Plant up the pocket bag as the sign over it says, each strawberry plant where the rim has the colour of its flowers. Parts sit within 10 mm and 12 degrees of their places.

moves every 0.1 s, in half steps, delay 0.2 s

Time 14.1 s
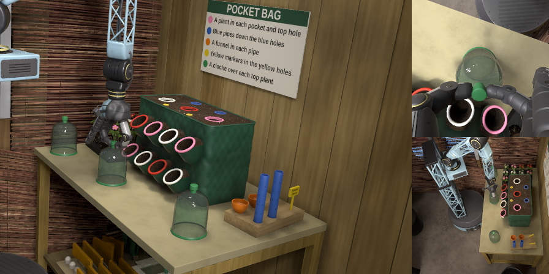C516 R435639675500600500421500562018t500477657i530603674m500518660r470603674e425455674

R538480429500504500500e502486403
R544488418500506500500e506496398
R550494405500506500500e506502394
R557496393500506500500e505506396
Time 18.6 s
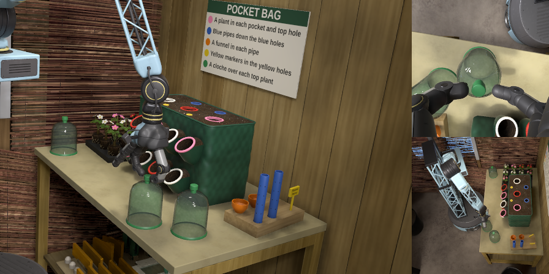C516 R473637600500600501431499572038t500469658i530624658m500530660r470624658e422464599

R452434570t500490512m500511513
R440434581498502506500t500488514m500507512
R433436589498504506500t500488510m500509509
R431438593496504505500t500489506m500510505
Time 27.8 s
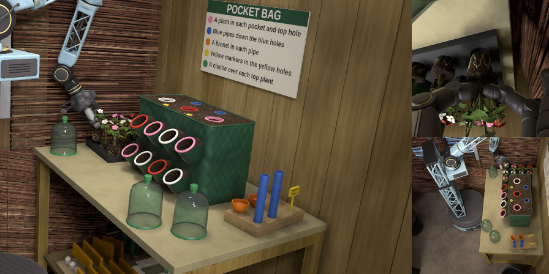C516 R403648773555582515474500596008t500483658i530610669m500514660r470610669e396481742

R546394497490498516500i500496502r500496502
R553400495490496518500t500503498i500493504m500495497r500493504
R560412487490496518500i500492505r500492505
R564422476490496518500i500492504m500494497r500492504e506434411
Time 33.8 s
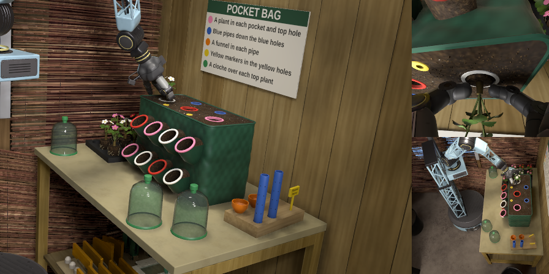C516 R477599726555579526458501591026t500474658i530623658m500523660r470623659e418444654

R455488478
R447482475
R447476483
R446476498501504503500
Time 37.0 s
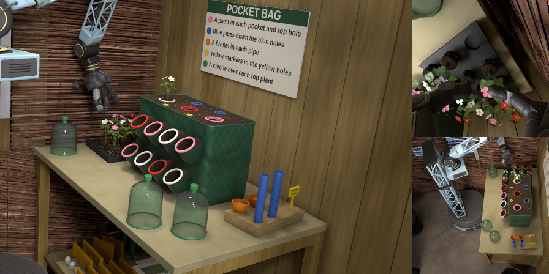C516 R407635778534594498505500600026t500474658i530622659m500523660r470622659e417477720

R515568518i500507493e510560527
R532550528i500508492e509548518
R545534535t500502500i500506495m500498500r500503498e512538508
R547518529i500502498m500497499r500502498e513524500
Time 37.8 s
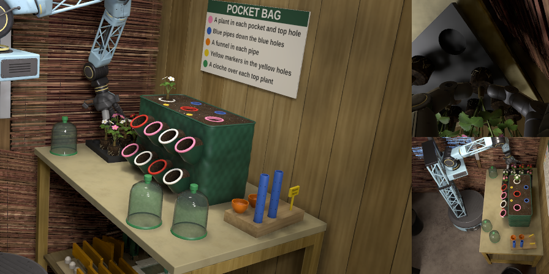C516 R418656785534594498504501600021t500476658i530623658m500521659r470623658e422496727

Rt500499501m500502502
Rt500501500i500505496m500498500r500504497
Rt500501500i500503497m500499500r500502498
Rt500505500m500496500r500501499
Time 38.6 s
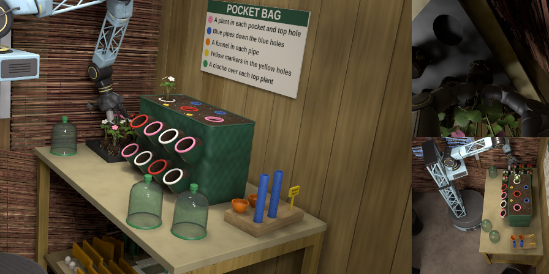C516 R421656785534594498504500600010t500481658i530624657m500515660r470624657e424496726

Rt500501499i500498502m500496498r500497503
Rt500502498i500493506m500495497r500493506
Ri500490508
Rt500503498i500492507m500494497r500492506
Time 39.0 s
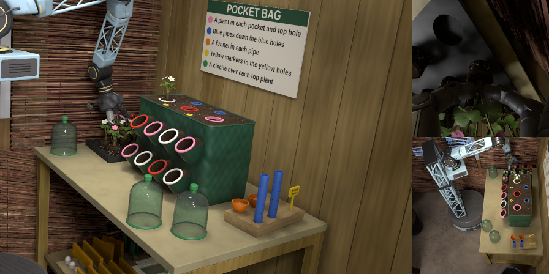C516 R421656785534594498504500600008t500482658i530623659m500514660r470623658e424496726

Ri500495503r500492506
Rt500503499i500497502r500492506
Ri500495503m500495498r500492505
R500498500i500493504r500492505
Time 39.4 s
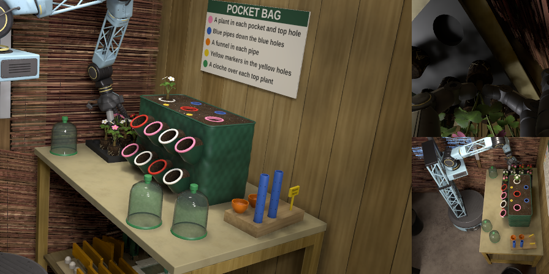C516 R421656785534594498504500600007t500482657i530610669m500513660r470613666e424496726

R500484500i500495503r500493504
R498464499i500495502r500493504
R496438494497498501500i500496502
R489420488495494502500i500496502r500496502e495436466
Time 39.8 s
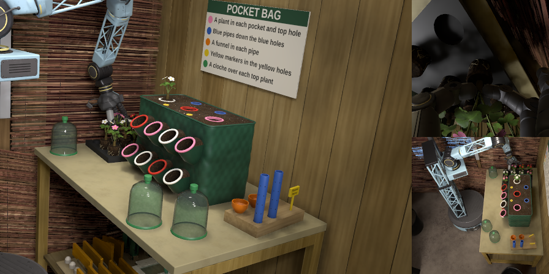C516 R421655785534594498504500600007t500482657i530604672m500513660r470604672e423496725

R486404478489486507500i500495502m500494497r500497501e501428449
R486396468485480514500
R494396462479474518500i500496501r500497501
R499404460478468522500t500504499i500498501r500497501e519446422
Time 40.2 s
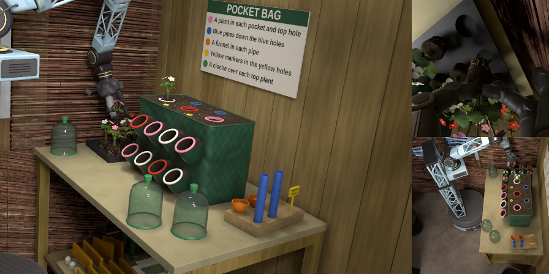C516 R419638782532595496497505600007t500482657i530597675m500513660r470598675e422483719

R509420450479464524500e532466414
R519434439480464527500e539478408
R528448425483464526500e540486404
R531460418486464527500e543492394
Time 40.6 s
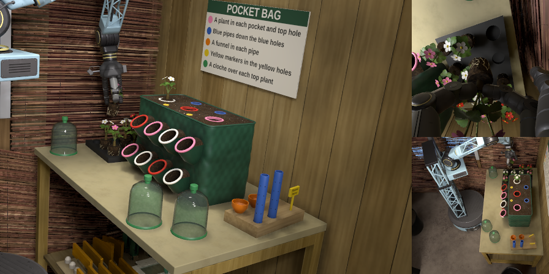C516 R419619773519598489473516595007t500483658i530595676m500513660r470595676e425471703

R534468408493464525500e543494384
R536472404498464525500e534490378
R535476406503466520500e516478383
R534478410507468517500e507478384
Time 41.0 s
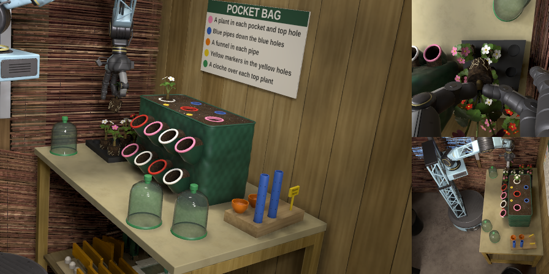C516 R424612758507599485449516585007t500483658i530595676m500513660r470595676e433468682

R530480413511472512500e504482379
R530480415514474509500e494476384
R530480415517472506500e469452400
R529480411523470502500e443430410
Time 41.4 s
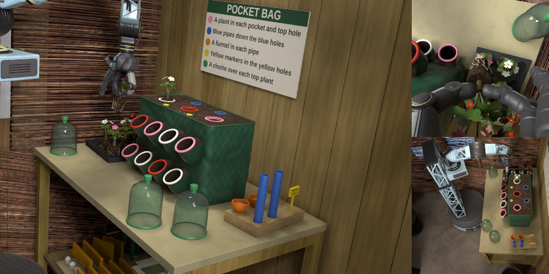C516 R431607737497600492428504570007t500483658i530595676m500513660r470595676e435464658

R531480407527470497500e427424411
R531480405530470494500e424430414
R532482409529470489500e428442415
R532486416529474485500e437458419
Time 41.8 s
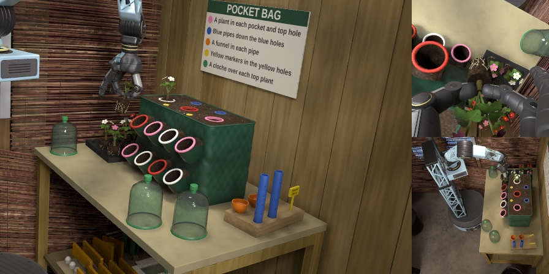C516 R436603719497600508415494553007t500483658i530595676m500513660r470595676e425452638

R529490423529476483500e446474418
R530494428529478478500e454484420
R531498430528480476500e463496419
R531500430527480471500e467508414
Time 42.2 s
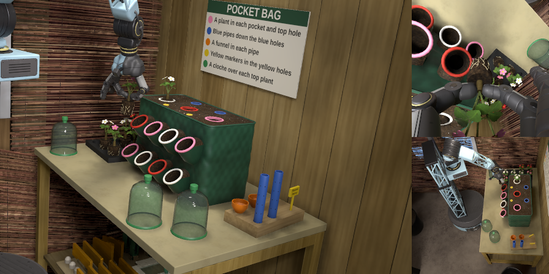C516 R442600703505596528406494535007t500483658i530595676m500513660r470595676e412443621

R534502427526480467500
R537506426528482461500e475520419
R536506428527484459500e485516446
R537508430523488457500e499512478
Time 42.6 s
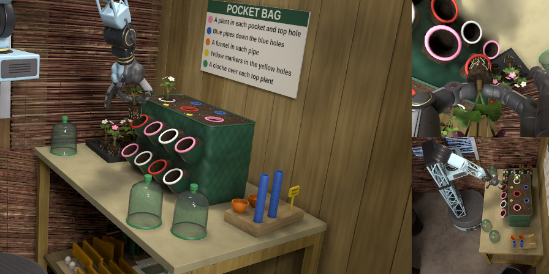C516 R449600689519586547403510521007t500483658i530595676m500513660r470595676e404444604

R529510442518490460500e515510501
R524512455514494467500e525516509
R519510471509498475500e525516509
R512506485505500485500e519512507
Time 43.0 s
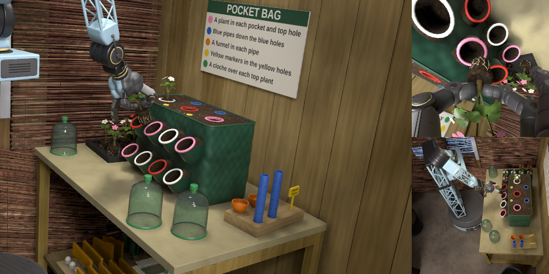C516 R456602678534572561406532516007t500483658i530595676m500513660r470595676e403447596

R504502495e511506506
Re503502503
hold
hold
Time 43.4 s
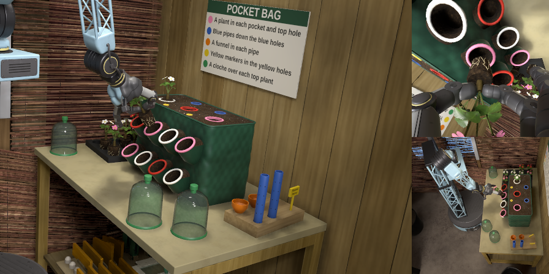C516 R458603673542564564411542516007t500483658i530595676m500513660r470595676e407449597

R502504501503500497500
R505510504506498496500
R507516505506498496500
R509518505
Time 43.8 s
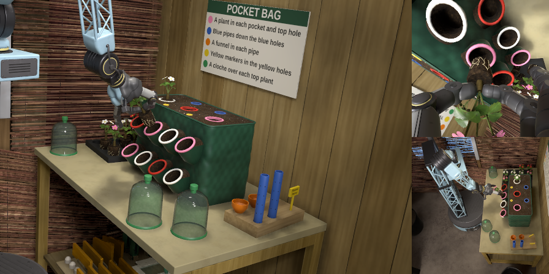C516 R459603674543563565411543517007t500483658i530595676m500513660r470595676e408450597

R508518507503500499500
R510516508
R507510505
hold
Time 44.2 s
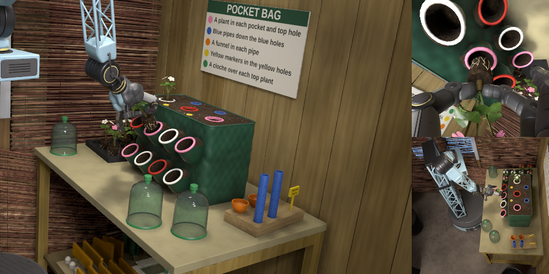C516 R460607675543560567412544517007t500483658i530595676m500513660r470595676e412456594

hold
hold
R506512506
R513524511
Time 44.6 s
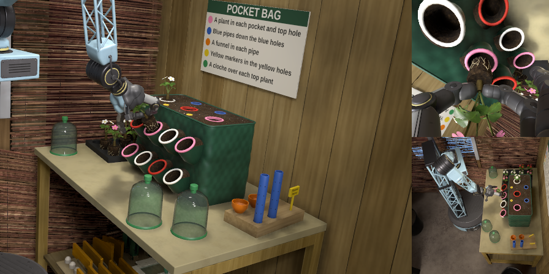C516 R461608675543560567412544517007t500483658i530595676m500513660r470595676e414457594

R519536517
R522540516t500503498m500496498
R518534515t500501499m500499499e533536503
R513524511t500499500m500501500e521526501
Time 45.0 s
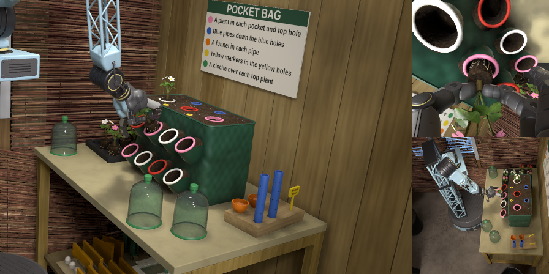C516 R464613678543560567412544517007t500483658i530595676m500513660r470595676e418461595

R507512505
R501504503t500499500
Rt500498500m500501500
Rt500496500m500503500
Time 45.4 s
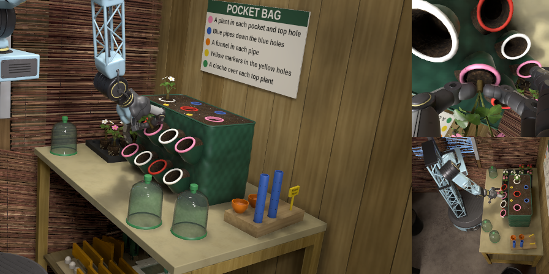C516 R466618679543560567412544517009t500482658i530595676m500514660r470595676e423467596

Rt500492500i500510495m500508500r500510495
Ri500519490m500509500r500519489
Rt500496500i500519489m500506500r500520488
Ri500514490r500518488
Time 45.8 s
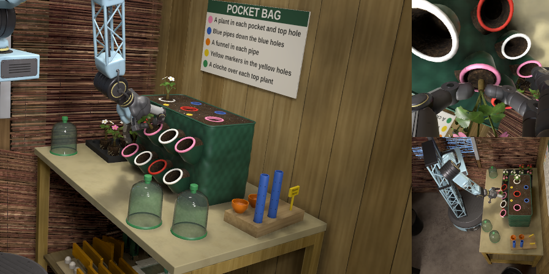C516 R466618680543560567412544517019t500477658i530600674m500519660r470600673e423467596

Rr500511492
Ri500507495r500507494
R499502496
R498506482i500506495
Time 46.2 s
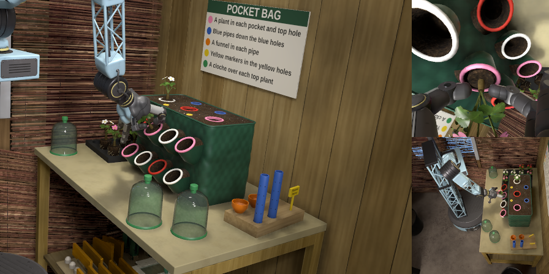C516 R466618680543560567412544517026t500474658i530613666m500523660r470621660e423467596

R497510467i500505496
R494510449i500505496r500501499
R490508439e482498473
R482492436499502502500i500505496e475476491
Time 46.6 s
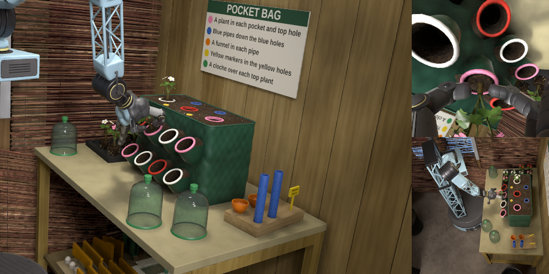C516 R466619675543560567412544517026t500474658i530619662m500523660r470624657e422468594

R474470442501504504500e460454499
R470440451502510511500e435426503
R468422463503516520500e419408514
R480416491503518522500e423400539
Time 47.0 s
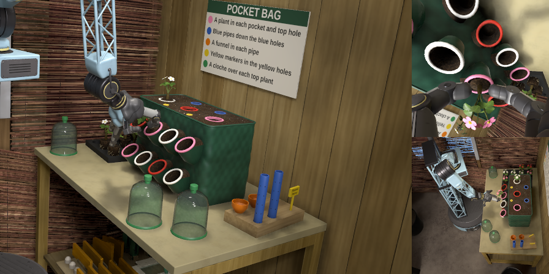C516 R462616663543561566411542519026t500474658i530624658m500523660r470624657e417464590

R492422523502520524500e435412558
R510432556501522526500e455426575
R520442581503526529500e469438582
R517458601501526526500e488454587
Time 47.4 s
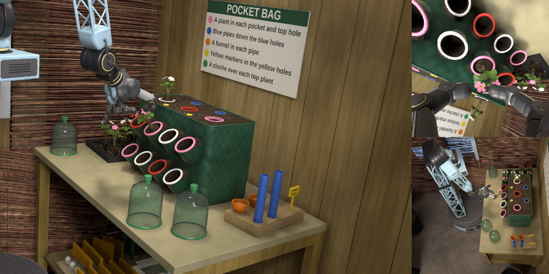C516 R458600662542567562409527533026t500474658i530624657m500523660r470625657e402445597

R510474610500526523500e502468590
R498488608499524521500e511478591
R492496601500522519500e510486580
R486500595500520517500e510492569
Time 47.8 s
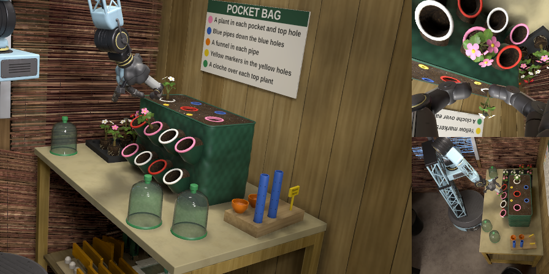C516 R462592682540573555414510549026t500474658i530624657m500523660r470625657e399435615

R481500589499520515500e508492568
R476502587498520512500e506492572
R471504587498518512500e504492578
R466504584499518510500e502494579
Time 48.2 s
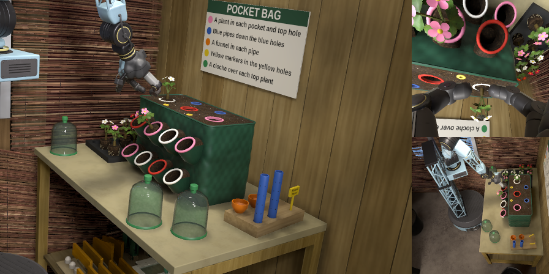C516 R459592699539578549420502560026t500474658i530624657m500523660r470625657e401433630

R465504581499518510500e498494578
R464506578497518509500e496496579
R464506578497518509500e494498578
R465506577497518508500e492500576
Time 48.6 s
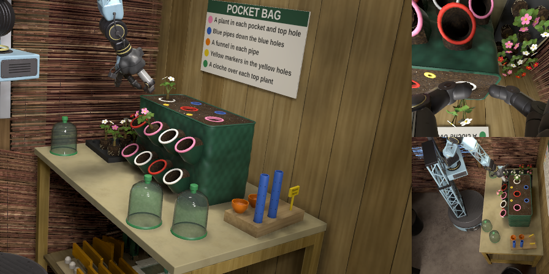C516 R453593716539581544429496570026t500474658i530624657m500523660r470625657e402431646

R463508576497518508500e492504576
R463512576497518508500e498508573
R464516578497520508500e502514573
R463522580495522507500e513524572
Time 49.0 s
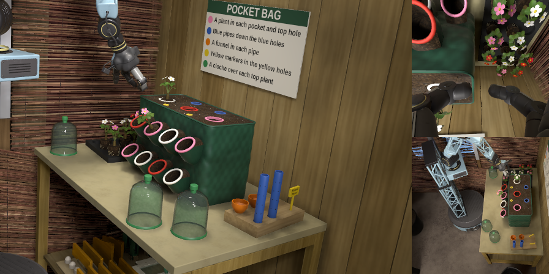C516 R445595734539585536440494580026t500474658i530624657m500523660r470625657e401432662

R464530585495524507500e526536571
R465538587496524505500e538548573
R464546589496526505500e536556585
R465550594495528502500e526562600
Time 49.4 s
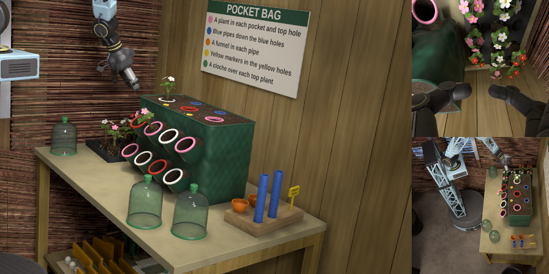C516 R439599749540587529451493587026t500474658i530624657m500523660r470625657e403436676

R463554599495530502500e518570610
R463558599496532501500e513576615
R466560596496532499500e509582613
R471558589496530499500
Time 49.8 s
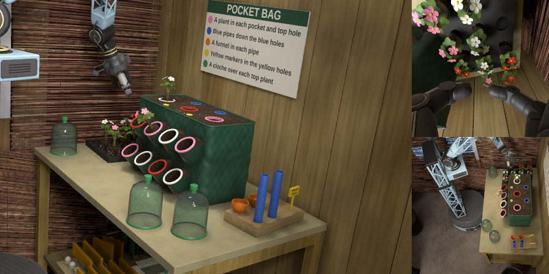C516 R431611770542589516472496596026t500474658i530624657m500523660r470625657e409449696

R478554575497526497500
R485542554497522497500
R492528535499516497500e482536551
R498514518501508498500e481514531
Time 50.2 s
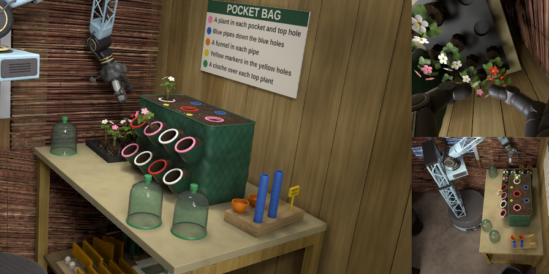C516 R427621786545589505491499600026t500474658i530624657m500523660r470625657e411465717

R499506508501502498500
hold
hold
hold
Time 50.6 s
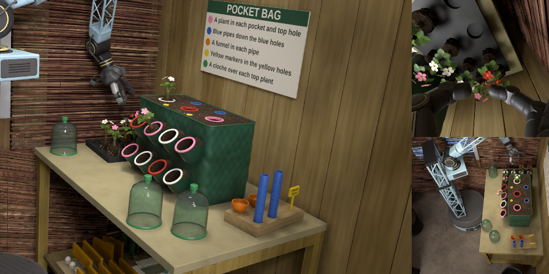C516 R425626791547588500499500600026t500474658i530624657m500523660r470625657e408470725

hold
R500512500
R502530501
R502556501
R503574499
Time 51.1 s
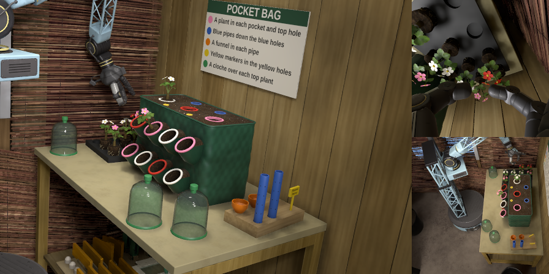C516 R426626791547588501499500600026t500474658i530624657m500523660r470625657e408471725

R503584499
R504586501
R507578509
R516568514e516564521
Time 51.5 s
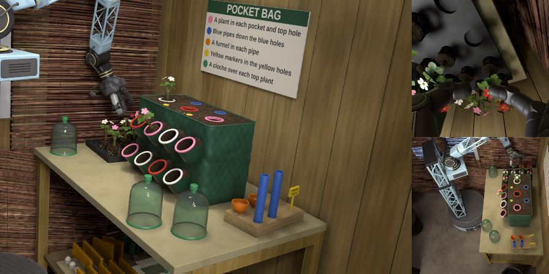C516 R426640791547588500499500600026t500474658i530624657m500523660r470625657e410481731

R533548526
R546534531t500502500m500498500
R548518527i500499500m500497499r500499501
R543508517t500503499i500495504m500495498r500494505
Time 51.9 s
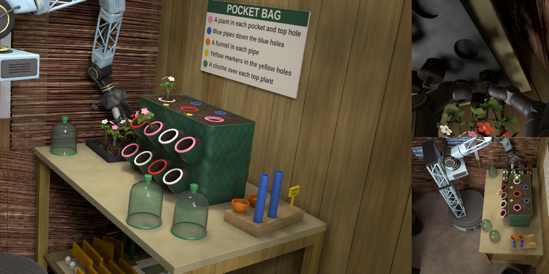C516 R430654794547588500499501600026t500474658i530624657m500523660r470625657e413494736

R535502508t500502500i500501499m500498500r500501500
R526500505t500500499r500501499
R514500503t500502499i500499501m500497499r500499501
Rt500502500i500501499m500499500r500501499
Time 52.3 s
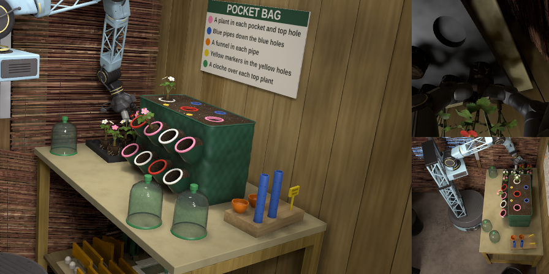C516 R439657798547588500499501600020t500476657i530622659m500520659r470622659e415499735

Rt500501500i500501500m500498499r500501500
Rt500502500i500495504m500497499r500496504
Rt500502501i500500499m500498501r500501499
Rt500504501m500497502
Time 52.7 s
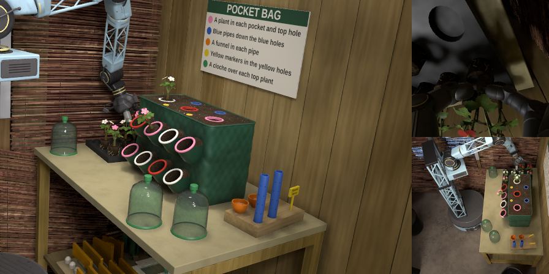C516 R440657798547588500499500600017t500478657i530624657m500518659r470624657e416499735

Rt500504500m500497501
Rt500505500m500495500
Rt500504500m500495500
Rt500500499m500498499
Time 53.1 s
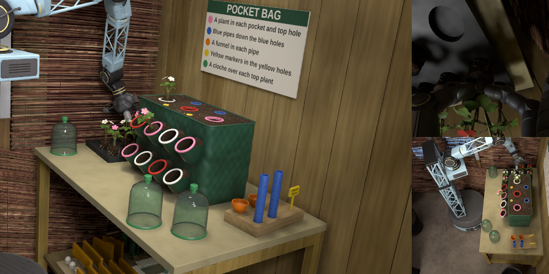C516 R440657798547588501499500600011t500481658i530619662m500515660r470622659e416499735

Rt500501498i500503497m500496497r500500499
Rt500502498i500498501m500495496r500495504
Ri500495504r500492506
Rt500504499i500495504m500495498r500493505
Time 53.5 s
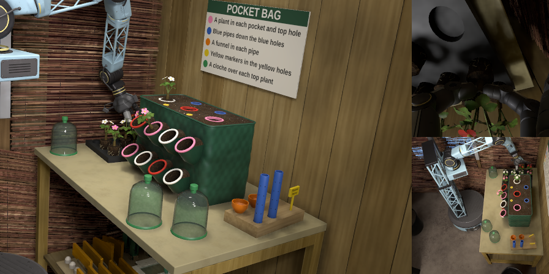C516 R440657798547588501499500600008t500482658i530618662m500513660r470621660e416499735

Ri500497502r500496503
Ri500498502
R500496500i500498501m500494497r500501499
R500484500
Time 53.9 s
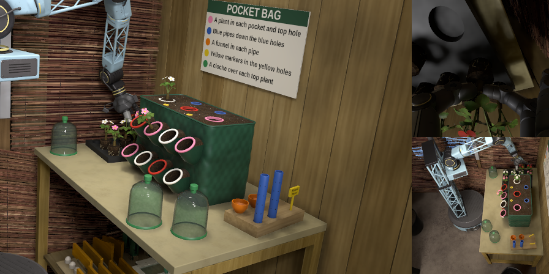C516 R440657798547588501499500600007t500482658i530611668m500513660r470608670e416499735

R498466499
R495440496
R491418488503498499500
R484396473503494497500
